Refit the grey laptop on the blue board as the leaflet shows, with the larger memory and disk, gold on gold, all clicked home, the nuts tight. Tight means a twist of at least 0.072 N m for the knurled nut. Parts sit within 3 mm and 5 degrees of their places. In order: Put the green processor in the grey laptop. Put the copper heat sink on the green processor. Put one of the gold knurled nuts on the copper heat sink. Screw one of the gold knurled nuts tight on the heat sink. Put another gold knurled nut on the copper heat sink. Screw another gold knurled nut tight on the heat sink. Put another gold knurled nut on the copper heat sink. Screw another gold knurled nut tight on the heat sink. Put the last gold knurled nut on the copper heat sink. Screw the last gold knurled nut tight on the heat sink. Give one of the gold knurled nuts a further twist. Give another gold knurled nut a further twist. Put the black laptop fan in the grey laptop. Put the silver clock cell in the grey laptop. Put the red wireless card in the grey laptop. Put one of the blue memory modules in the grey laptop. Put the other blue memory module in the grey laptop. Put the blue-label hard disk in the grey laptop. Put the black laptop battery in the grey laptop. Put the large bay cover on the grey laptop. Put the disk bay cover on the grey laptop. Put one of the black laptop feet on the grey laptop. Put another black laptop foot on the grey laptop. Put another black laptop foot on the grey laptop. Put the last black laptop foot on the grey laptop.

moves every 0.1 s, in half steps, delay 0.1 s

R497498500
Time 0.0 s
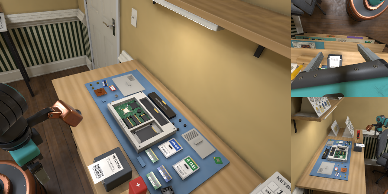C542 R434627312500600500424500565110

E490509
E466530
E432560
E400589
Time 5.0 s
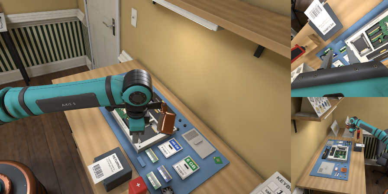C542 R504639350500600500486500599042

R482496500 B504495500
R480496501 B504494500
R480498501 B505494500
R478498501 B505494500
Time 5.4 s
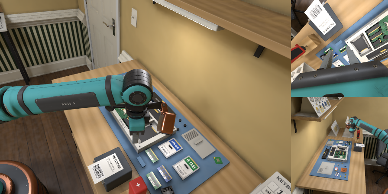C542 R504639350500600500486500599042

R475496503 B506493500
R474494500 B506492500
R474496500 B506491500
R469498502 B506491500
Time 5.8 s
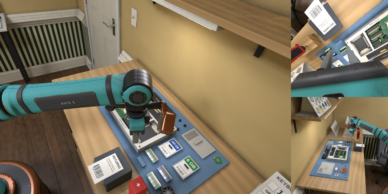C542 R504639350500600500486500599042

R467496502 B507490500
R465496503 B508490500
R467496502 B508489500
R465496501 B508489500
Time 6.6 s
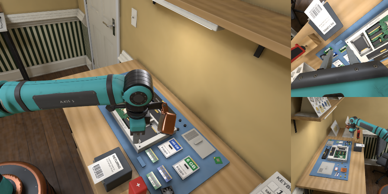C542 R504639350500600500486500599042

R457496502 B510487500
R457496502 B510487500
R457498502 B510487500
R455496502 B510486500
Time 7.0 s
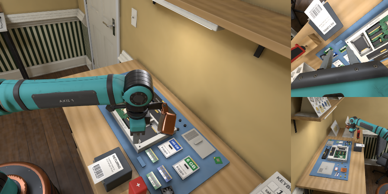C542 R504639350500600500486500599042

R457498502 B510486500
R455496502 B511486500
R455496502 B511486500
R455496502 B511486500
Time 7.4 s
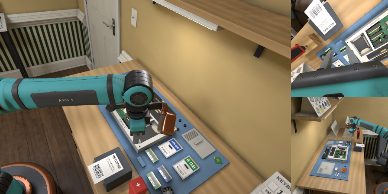C542 R504639350500600500486500599042

R455496502 B510486500
R453496502 B510486500
R453496502 B511486500
R455498502 B511486500
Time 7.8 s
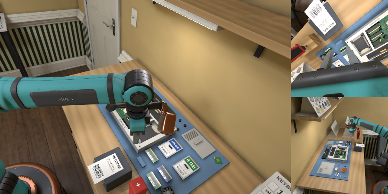C542 R504639350500600500486500599042

R455498504 B510486500
R455498502 B510486500
R455496502 B510486500
R457496502 B510486500
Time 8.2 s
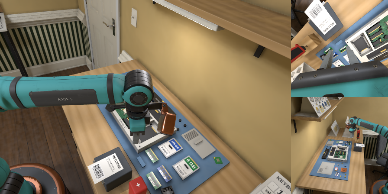C542 R504639350500600500486500599042

R457496502 B510487500
R457496502 B510487500
R457498502 B510487500
R459498502 B509488500
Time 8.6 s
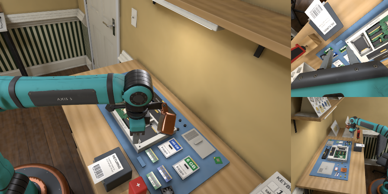C542 R504639350500600500486500599042

R461496503 B509488500
R461496503 B509488500
R464496501 B509489500
R465498501 B508490500
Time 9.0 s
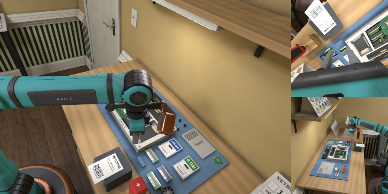C542 R504639350500600500486500599042

R465498501 B507490500
R467496502 B507490500
R469496502 B507490500
R471498502 B507491500
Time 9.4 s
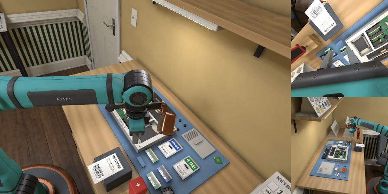C542 R504638349500600500486500599042

R472498500 B506492500
R474496500 B506493500
R476496501 B505493500
R480498501 B505493500
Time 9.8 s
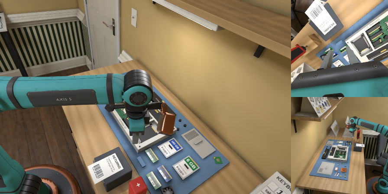C542 R503638350500600500486500599042

R480498501 B504494500
R482498501 B504495500
R482496501 B503496500
R486498500 B503496500
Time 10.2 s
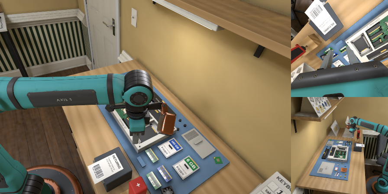C542 R503639350500600500486500599042

R488498500
R490498501 B502498500
hold
R494498499 B501499500
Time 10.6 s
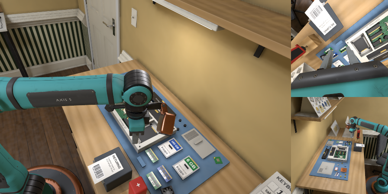C542 R503638350500600500486500599042

hold
hold
hold
R522506501500512500500
R550514503500526500500
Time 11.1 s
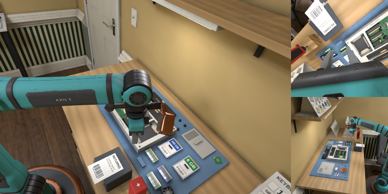C542 R503639350500600500486500599042

R590526505500542500500
R616534504500554500500
R634540505500564500500
R641542507500568500500
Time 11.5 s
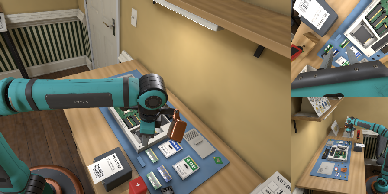C542 R520644350500600500513500599042

R643542506500570498500
R644542507499570498500
R644542507499568498500
R645544508500568500500
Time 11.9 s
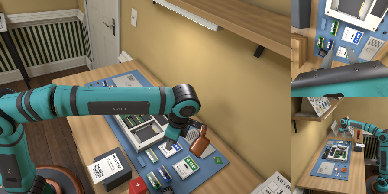C542 R546652352500600500554500584042

R645544507500568500500
R645542507501570499500
R645542508500570497500
R641542507500568497500
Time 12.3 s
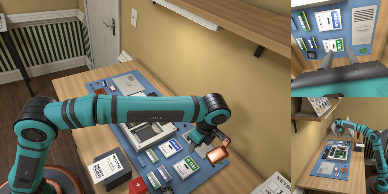C542 R573660353500600500584500554042

R634544507500564500500
R619542506500558500500
R585542504500542500500
R547536502500524498500
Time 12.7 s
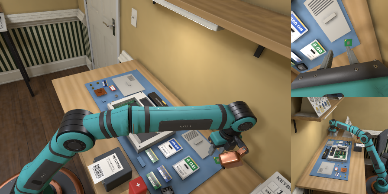C542 R596668354499600500598501518042

R518522501500510498500
hold
hold
hold
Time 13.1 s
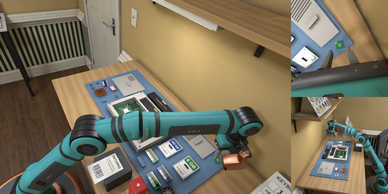C542 R601672354500600500599500510042

R496498500
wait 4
R498512502
R498528502
R498542502
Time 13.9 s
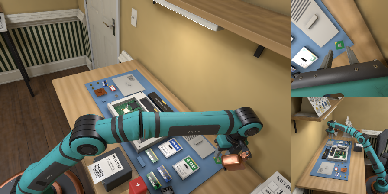C542 R601674354500600500599500511042

R498542502
R496534500
R498524500
R496514500
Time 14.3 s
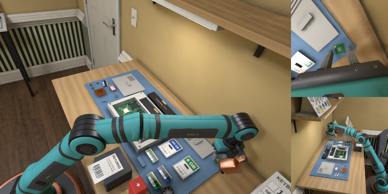C542 R601682355500600500599500511042

R498506500
hold
hold
R498498500500502500485
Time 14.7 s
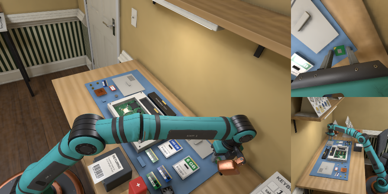C542 R601683355500600500599500511042

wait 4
R498498500500500500492
hold
hold
R496472500
R492442503
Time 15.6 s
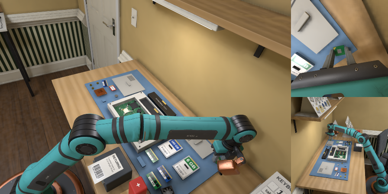C542 R601683355500600500600500510032

R468416517500496500500
R438412534500492500500
R400436556500486500500
R373466571500484500500
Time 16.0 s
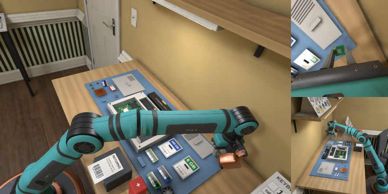C542 R595670358500600500599500513032

R358488579500482500500
R354494583500482500500
R354496582500482500500
R355496582502482500500
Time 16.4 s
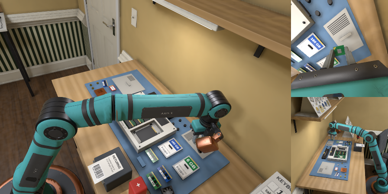C542 R570668372500600500597500524032

R353496583502482500500
R354496584502482501500
R354496584500482500500
R353496582499482502500
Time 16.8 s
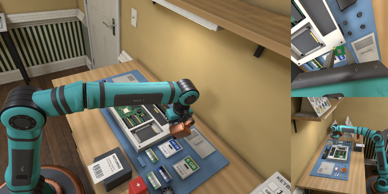C542 R544668387501600500594499534032

R354496582501482503500
R354496584501482503500
R355496583502482501500
R354498584500482500500
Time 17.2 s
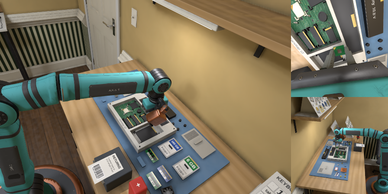C542 R519668402500600500590500544032

R361500580502482501500
R373504572502484501500
R406514555502488501500
R441524535
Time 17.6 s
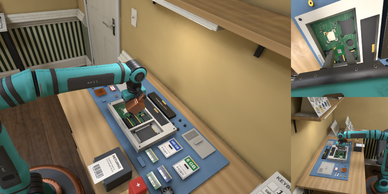C542 R495669416501600500584500554032

R473520516
hold
hold
hold
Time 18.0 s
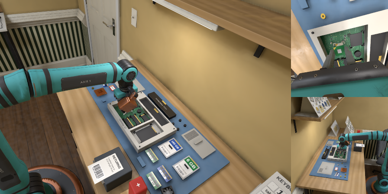C542 R490672419500600500583500555032

hold
hold
hold
R500498500
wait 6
R497516501500498500500
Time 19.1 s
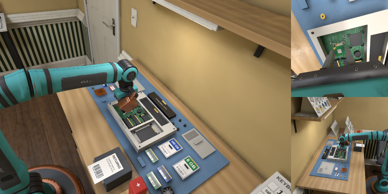C542 R490672419500600500583500555032

R497532501
R497534501
R498522499
R498508499
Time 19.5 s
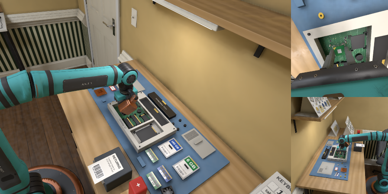C542 R490677419500600500583500556032

hold
hold
hold
R498498499500500500510
R498498499500500500507
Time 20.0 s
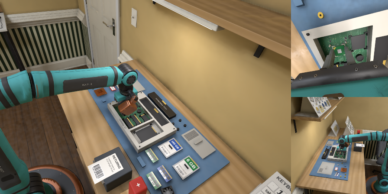C542 R490678419500600500583500556042

R498496499
R498492499
R498488499
R498488499
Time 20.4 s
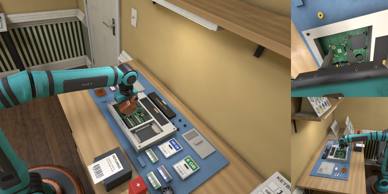C542 R490677419500600500583500556039

hold
hold
hold
R497498501500500500470
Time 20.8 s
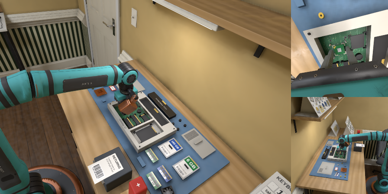C542 R490676419500600500583500556039

hold
hold
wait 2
R498500499
R498504499
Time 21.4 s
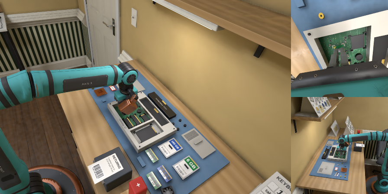C542 R490676419500600500583500556008

R498508499
R498508499
R498510499
R498514499
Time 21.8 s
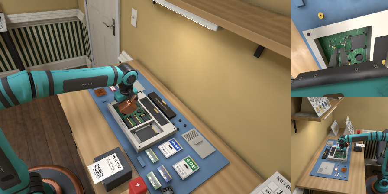C542 R490677419500600500583500556008

R498518499
R498520499
hold
hold
R498482499
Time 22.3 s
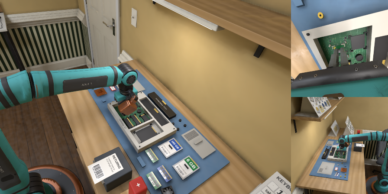C542 R490677419500600500583500556008

R492450504499500502506
R462434528
R427440559500502500508
R399466586
